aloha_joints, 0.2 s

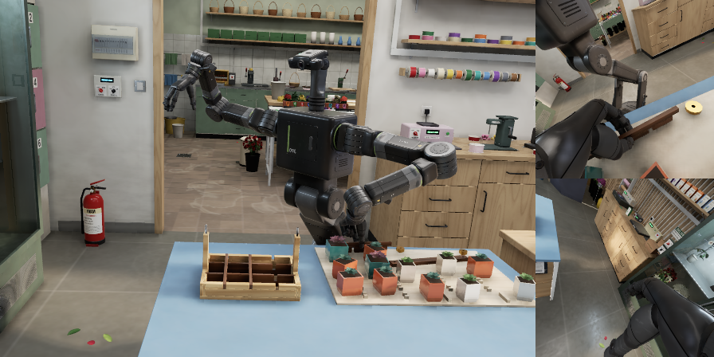R joints 123 87 -71 110 -85 103 -157, 324 -438 410, 0 0 -100, 100 0 0, 96, tips 15 -12 123, 21 106 124, 4 106 125, -13 107 122, -28 104 102. L joints 97 90 -122 119 112 -85 -99, 167 372 40, -19 15 -97, 60 80 0, 4, tips 15 -37 124, 24 -56 125, 7 -56 125, -10 -40 63, -21 -39 57. Torso joints 326. Base. Camera 1499 1213 657, -69 -67 -26, -71 71 5
[1.694, 1.562, -2.137, 2.081, 1.957, -1.489, -1.720, 0.05, 0.015, -0.037, 0.124, 0.024, -0.056, 0.125, 0.007, -0.056, 0.125, -0.010, -0.040, 0.063, -0.021, -0.039, 0.057, 2.147, 1.523, -1.233, 1.917, -1.491, 1.804, -2.738, 1.00, 0.015, -0.012, 0.123, 0.021, 0.106, 0.124, 0.004, 0.106, 0.125, -0.013, 0.107, 0.122, -0.028, 0.104, 0.102, 0.326, 0.000, 0.000, 0.000]

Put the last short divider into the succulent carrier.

[1.715, 1.582, -2.105, 2.099, 1.973, -1.536, -1.700, 0.00, 0.015, -0.043, 0.122, 0.023, -0.054, 0.124, 0.006, -0.052, 0.124, -0.010, -0.040, 0.061, -0.020, -0.039, 0.055, 2.147, 1.523, -1.233, 1.917, -1.491, 1.804, -2.738, 1.00, 0.015, -0.012, 0.123, 0.021, 0.106, 0.124, 0.004, 0.106, 0.125, -0.013, 0.107, 0.122, -0.028, 0.104, 0.102, 0.326, 0.000, 0.000, 0.000]
